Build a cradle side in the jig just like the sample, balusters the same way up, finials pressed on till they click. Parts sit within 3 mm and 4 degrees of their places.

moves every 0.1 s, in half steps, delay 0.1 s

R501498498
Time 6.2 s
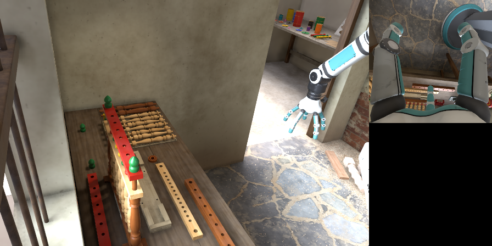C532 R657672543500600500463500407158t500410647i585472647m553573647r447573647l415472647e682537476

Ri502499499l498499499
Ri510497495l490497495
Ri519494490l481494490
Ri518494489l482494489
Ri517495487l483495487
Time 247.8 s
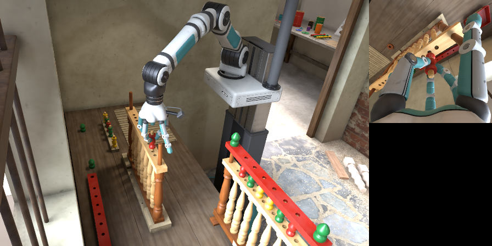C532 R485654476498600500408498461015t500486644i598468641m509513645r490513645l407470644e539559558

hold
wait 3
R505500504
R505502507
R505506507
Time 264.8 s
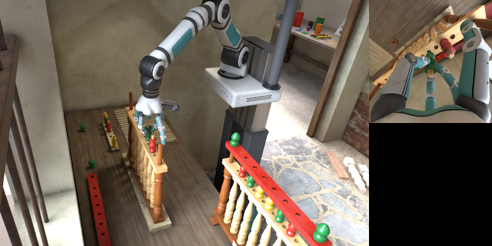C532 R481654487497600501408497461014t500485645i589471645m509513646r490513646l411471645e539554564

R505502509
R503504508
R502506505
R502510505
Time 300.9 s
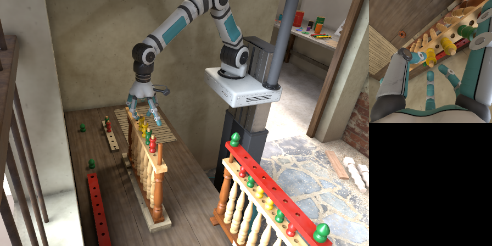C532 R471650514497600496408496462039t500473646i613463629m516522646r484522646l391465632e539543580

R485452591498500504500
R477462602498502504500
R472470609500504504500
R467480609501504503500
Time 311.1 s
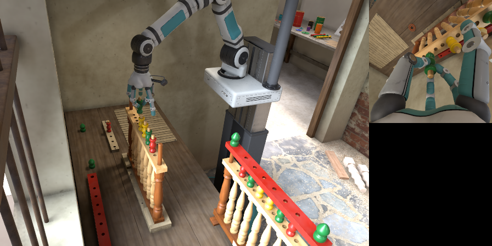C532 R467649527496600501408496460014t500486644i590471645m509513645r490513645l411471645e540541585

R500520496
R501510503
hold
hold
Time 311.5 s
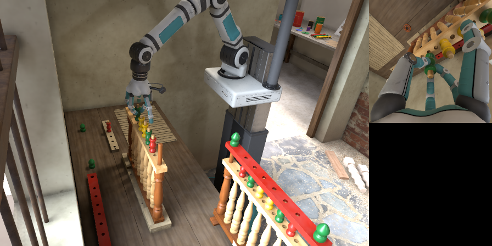C532 R466654523495600500408495461014t500486644i590471645m509513645r490513645l411471645e538543582

hold
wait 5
R501498507
hold
hold
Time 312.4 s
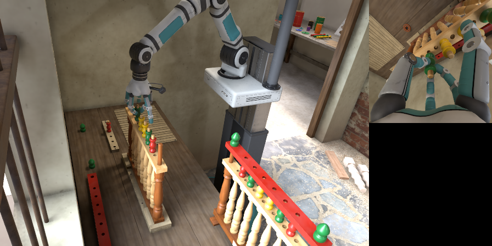C532 R466654524495600500408495461014t500486644i590471645m509513645r490513645l411471645e538543582

hold
R505500504
R505504507t499524483
R504508506
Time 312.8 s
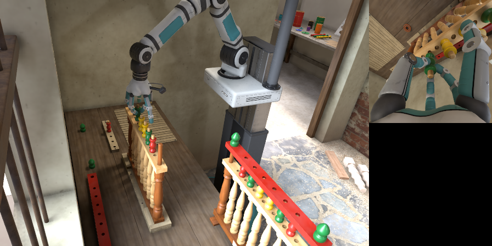C532 R466655524495600500408495461014t500486644i590471645m509513645r490513645l411471645e538543582

R503510504
R501512503
R501512503
R501510503
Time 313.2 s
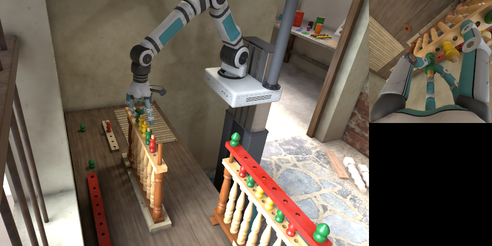C532 R466657524495600500408495461014t500486644i590471645m509513645r490513645l411471645e537543582

R503508504
R503506504
hold
R501500503
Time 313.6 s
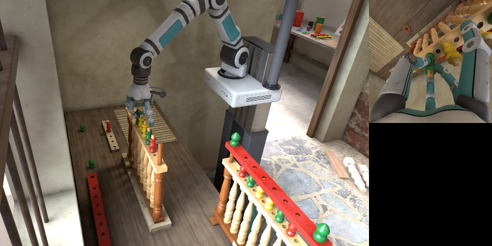C532 R467659524495600500408495461014t500486644i590471645m509513645r490513645l411471645e536544581

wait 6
Rt500512493m490490492r510488491
Rt500499500m500499500r500499500
Rm500501500r500501500
Rm500501500
Rt500500499m500501499r500500499
Rt500499500i502500499m501501500r500501500l498499499
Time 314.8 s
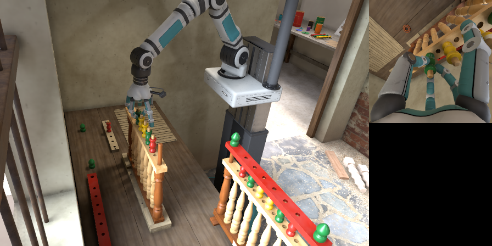C532 R466659524495600500408495461019t500484644i590471645m510514645r489515646l411471645e536544581

Rt500494500i504499498m503505500r497504500l496499498
Rt500490502i512496493m505507501r495507501l486496493
Rt500491502i513496492l486495492
Ri513496492r498503501l487496492
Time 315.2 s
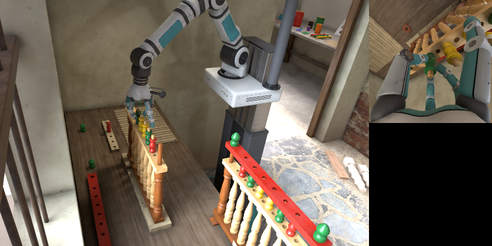C532 R466660524495600500408495461032t500476645i597469641m514519645r486520646l402468641e536544581

Ri510497493l489496491
Ri509497493m501501501l492497493
Rl494498495
hold
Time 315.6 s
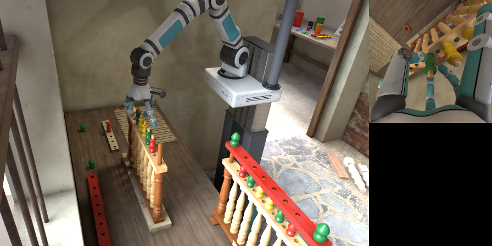C532 R466660524495600500408495461037t500473646i610464632m515522646r484522647l390464631e536544581

hold
R501488503
R501478503
R503460504
R505448509i501500499
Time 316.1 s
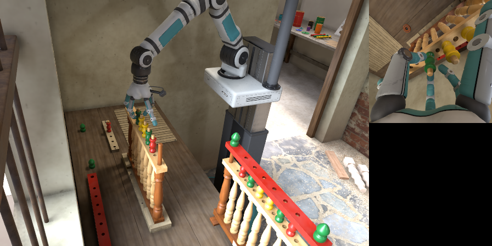C532 R466657524495600500408495461038t500473646i612464630m516522647r484522647l387463629e537544582

R507442526500502500500
R510448547501504498500
R511458574501504498500
R508470597501504498500i502499498
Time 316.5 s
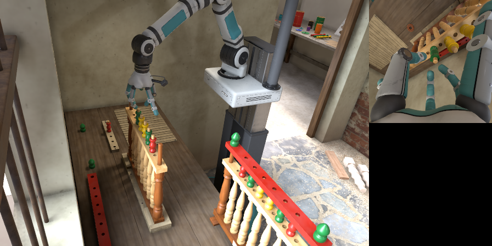C532 R468646529495600500407495462038t500473646i612464630m516522647r484522647l387463629e542539587

R504480606500506500500
R499488608500506500500
R490500608501504498500i500500499
R482512607501504498500
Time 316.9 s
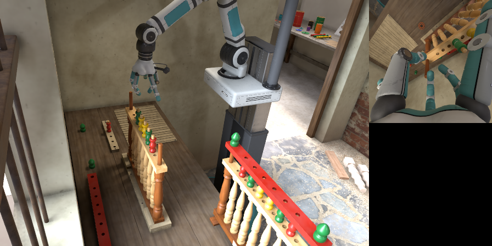C532 R469642550495600500406495466038t500473646i613463629m516522647r484522647l387463629e549533598

R471526601502502496500
R465540594504500495500i502499498
R459554585503500495500i502499498
R454562576503498495500
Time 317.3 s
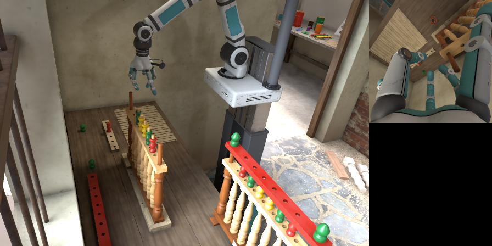C532 R463648572498600500406498467038t500473646i609465633m516522647r484522647l387463629e546533603

R451570565503496495500i504499496
R449576555501494494500i504499496
R447578550501494494500
R446578547500494496500i503499497
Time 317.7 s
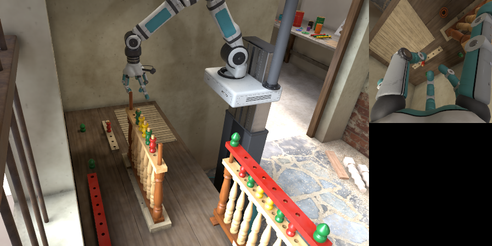C532 R452663586503600501407504464038t500473646i610465632m516522647r484522647l387463629e531540604

R444580542
R443580539500496500500
R441578538500496500500
R440578537499498502500
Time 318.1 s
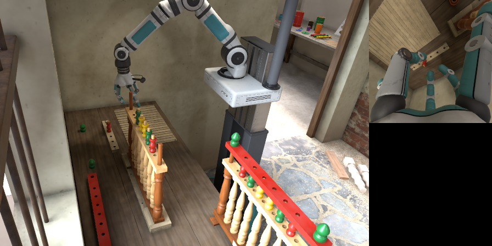C532 R440680595507600501408507461038t500473646i610464632m516522647r484522647l387463629e514553606

R440578537498498504500
R441576540
R440574542499500506500
R439572544498502508500
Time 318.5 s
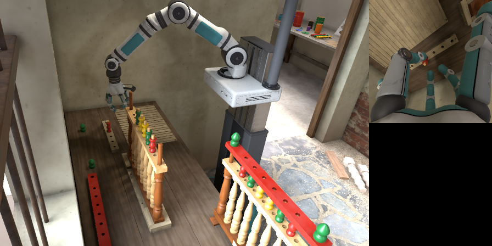C532 R427698603506600500409506459038t500473646i610464632m516522647r484522647l387463629e501569609

R443564539498502508500
R452552535501502507500
R468534525502502505500
R481518515500502504500
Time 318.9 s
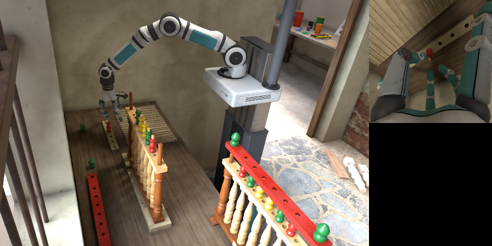C532 R414712612502600500408502460038t500473646i610464632m516522647r484522647l387463629e493586614

R493506505
hold
hold
hold
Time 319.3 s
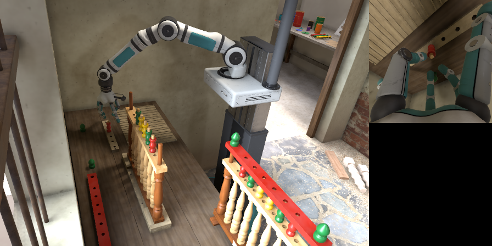C532 R411715614500600500408500461038t500473646i610464632m516522647r484522647l387463629e492589615

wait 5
R503498499
hold
hold
hold
R501510498
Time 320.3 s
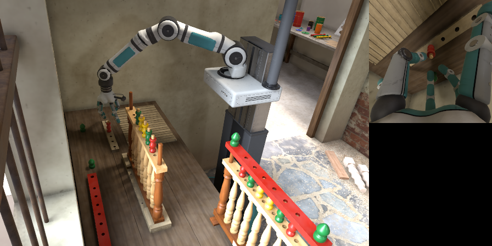C532 R412715614500600500408500461038t500473646i610464632m516522647r484522647l387463629e492589614

R500524496
R502536496
R501540498
R500540500
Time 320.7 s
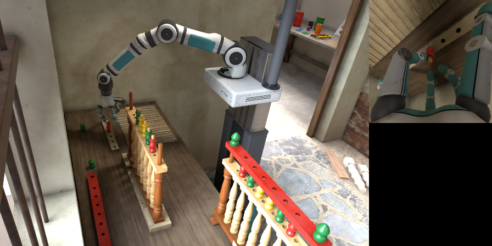C532 R411721613501600500408500461038t500473646i610464632m516522647r484522647l387463629e491593614

R502540501
R502534501
R504526502
R502516501
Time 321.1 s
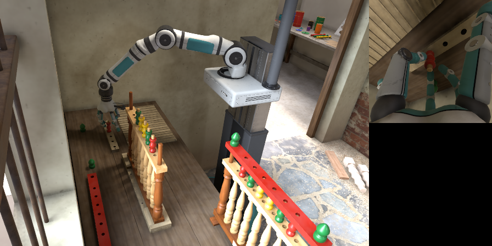C532 R411729613500600500408500461038t500473646i610464632m516522647r484522647l387463629e489600614

R502508501
hold
hold
Rt500501501m499498500r501499500
Rt500504501m497495500r503496500
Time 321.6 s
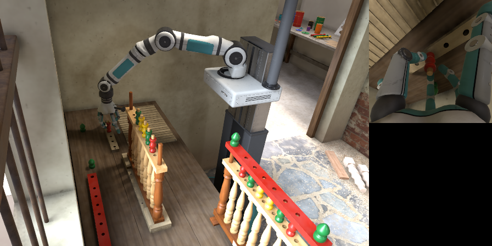C532 R411731613500600500408500461038t500473646i610464632m516522647r484522647l387463629e489602614

Rt500508500m495493500r505493500
Rt500510500m494491500r506491500
Rt500506500m496495500r503496500
Rt500505500m497495500r503496500
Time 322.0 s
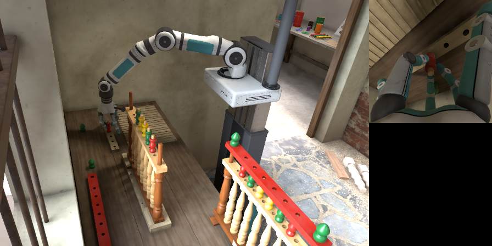C532 R411731613500600500408500461020t500482647i610464632m511515647r489515647l387463629e489602614

Rt500510494i501499498m494492495r505493495l501501501
Rt500518488i499500501m490486489r510486490l504502504
Rt500515490i495502504m491488490r509488491l506502505
Rt500510494i494502505m493492494r506491494l506502505
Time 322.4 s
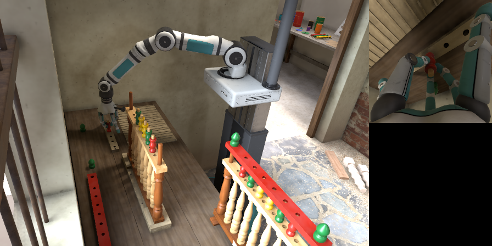C532 R411731613500600500408500461015t500485646i608465634m510513646r491513646l389464631e489602614

Rt500512493i494502505m492491493r507490493l506502505
Rt500514492i494502504m491489492r508489492l506502505
Ri497501502l506502505
Rt500515491i498501502l506502504
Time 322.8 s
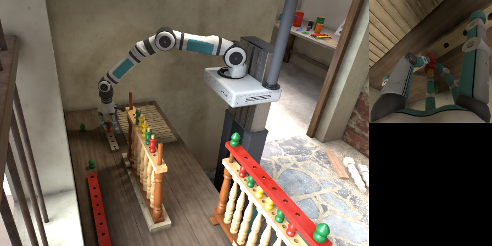C532 R411731613500600500408500461015t500484646i600468640m509513646r490513646l397467638e489602614

R502490501i496501502r509489492l503501502
R502480501i497501502
R503460499501500503500i500500499r509488492l502500501
R503440499
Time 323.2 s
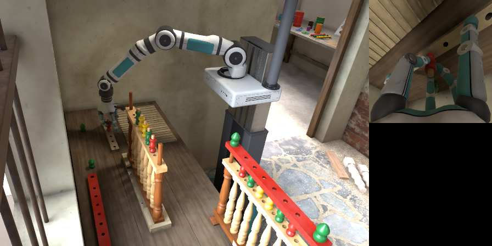C532 R411729613500600500408500461015t500485646i595469643m510513646r491513646l401468641e489601614

R504424495500500500500
R512418493499502497500m490489492l502501501
R528418483500502496500
R545422471501502494500l503501501
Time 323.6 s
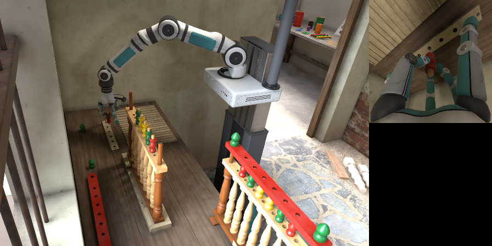C532 R413713612500600500407500462015t500485646i595469643m509513646r491513646l404469642e492588614

R560426463502502492500t500516490m490488491r509487491l503501501
R571430459500504491500t500518489m489486490r511486490l503501502
R576432459500504491500t500520487m487485488r512484488l504501502
R577432460502502492500t500521486m487484487r513483487
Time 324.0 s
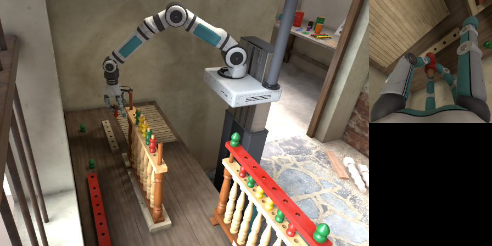C532 R426697603505600500407505464015t500485645i595469643m509513646r491513646l407470644e500571610

R577432460502502492500l502501500
R578434458502502492500l501500500
R577434460
R577434460502500496500
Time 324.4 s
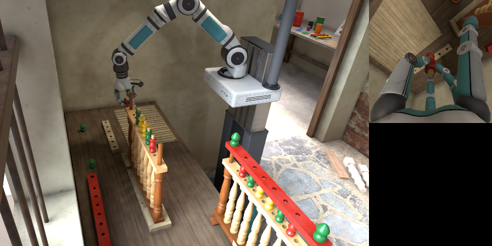C532 R443683594510600502407510465015t500485645i595469643m509513646r491513646l411471645e511556606

R576434457
R574434454501500498500
R572434448502498501500
R567436444501496503500m486483486r513482486
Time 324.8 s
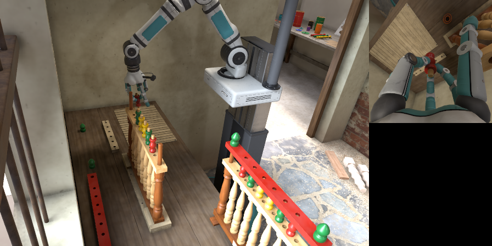C532 R459669584510599503407511465015t500485645i595469643m509513646r491513646l411471645e527543603

R561436438498496504500
R554438431498496504500
R540444422497494505500
R525450412497494507500
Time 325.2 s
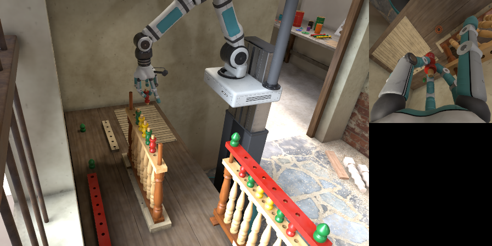C532 R471656569506600503408507462015t500485645i595469643m509512646r491513646l411471645e542535601

R503460406497496507500
R485472404495498506500
R463486406495500506500
R451496414495502506500
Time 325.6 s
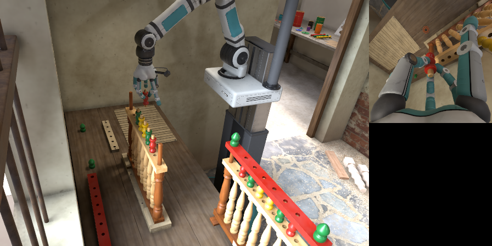C532 R470649548501600501408501460015t500485645i595469643m509512646r491513646l411471645e545535596

R455510436496502505500
R467520462496502503500
R483522485
R496518498
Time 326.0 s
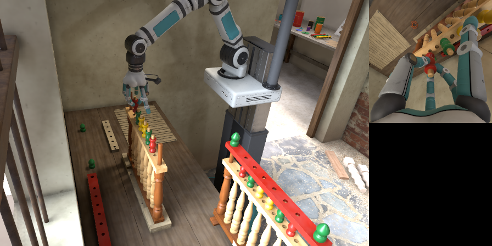C532 R461652536498600500408498461015t500485645i595469643m509512646r491513646l411471645e537541588

R501510503
hold
R501498503499500502500
hold
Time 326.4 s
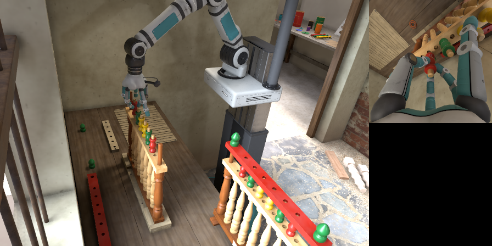C532 R461654535498600499408498461015t500485645i595469643m509512646r491513646l411471645e536542587

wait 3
Rm485484487r514482486
hold
R501498507
hold
hold
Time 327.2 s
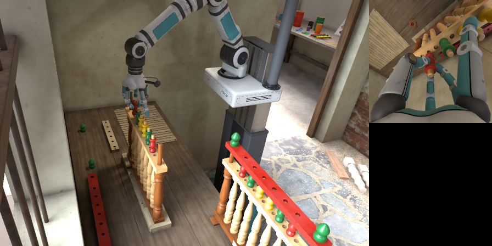C532 R460654536497600499408497461015t500485645i595469643m509513646r491513646l411471645e536542587

hold
R503502504
R504504506
R505506507t500520487
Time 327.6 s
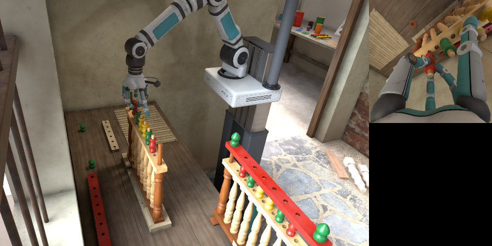C532 R461654536497600499408497461015t500485645i595469643m509513646r491513646l411471645e536542587

R504508506
R503510504
R501510503
R501510503
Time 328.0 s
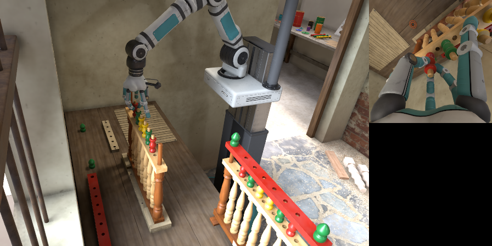C532 R461656536497600499408497461015t500485645i595469643m509513646r491513646l411471645e536542587

R501510503
R501508503
R501506503
R501504503
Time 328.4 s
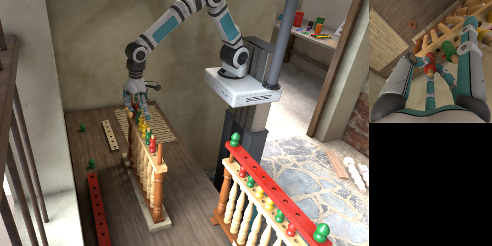C532 R461659536497600499408497461015t500485645i595469643m509513646r491513646l411471645e535543587

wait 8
Rt500510495i503499498m492492494r508491494
Rt500500501i501500500m500499500r500499500
Rt500499500m500501500r500501500
Rm500501500r500501500
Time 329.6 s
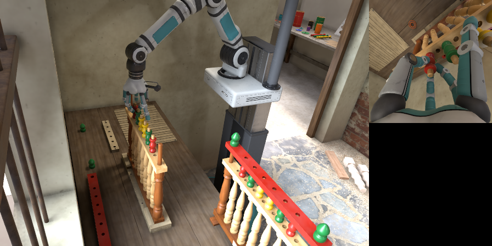C532 R461659536497600499408497461017t500483646i595469643m510513647r490513646l411471645e534543586

Rt500500498m500501499r500501499
Rt500499499m501501499r499501499l498500499
Rt500495500i504498497m504505500r497504500l494498497
Rt500489501i510496493m506509500r494508500l486496492
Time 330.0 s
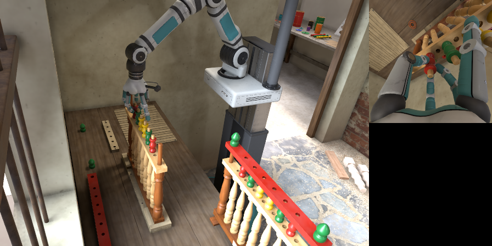C532 R461659536497600499408497461021t500482645i596469643m511515646r489515646l410471644e534543586

Rt500491501i512496491m505507501r496506501l484495490
Rt500496501i511496491m503504501l485495490
Ri508498493l490497492
Ri507498494l494498495
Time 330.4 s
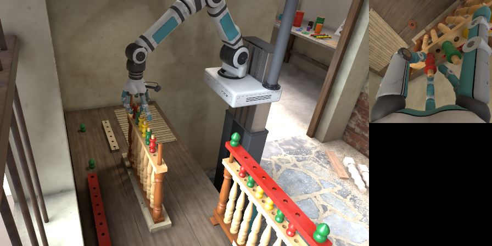C532 R461659536497600499408497461038t500473646i606465635m516522647r484521647l392465634e534543586

Ri506498494
Ri504499496l498499498
Ri503499497
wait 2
R503490504
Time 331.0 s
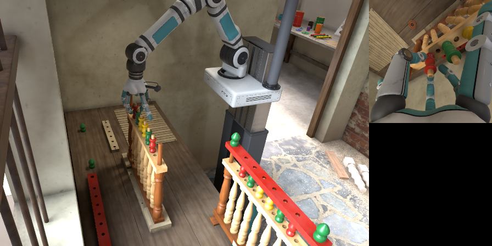C532 R461659536497600499408497461038t500473647i611464631m516522647r484521647l388463629e534543586

R502478505
R502458505498500499500
R502442505499500497500
R501424503
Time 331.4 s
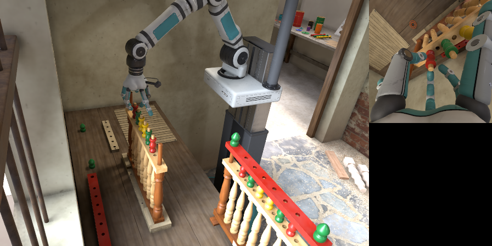C532 R461653537498600498408497461038t500473647i611464631m516522647r484521647l387463629e536542588

R501416503
R501424503
R503442504
R501466503
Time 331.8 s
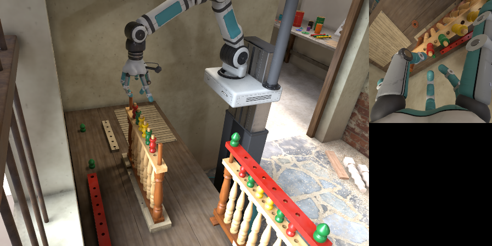C532 R461637537498600498408498461038t500473647i611464631m516522647r484521647l387463629e541538591

hold
hold
hold
hold
B504505500
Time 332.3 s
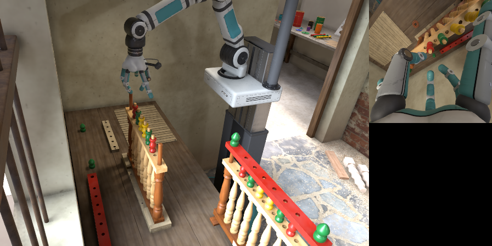C532 R461635536498600499408498461038t500473647i611464631m516522647r484521647l387463629e542538592

B512514500
B521524500
B528532500
B534539500
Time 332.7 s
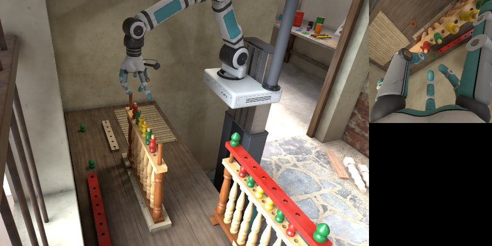C532 R459634531498600498408498461038t500473647i611464631m516522647r484521647l387463629e539538585

B538544500
B541548500
B542549500
B541547500
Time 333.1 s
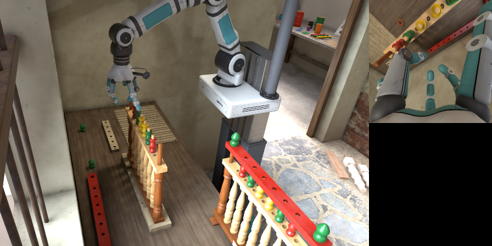C532 R451635507498600499408498461038t500473647i611464631m516522647r484521647l387463629e532538562

B538544500
B534539500
B528533500
B521524500
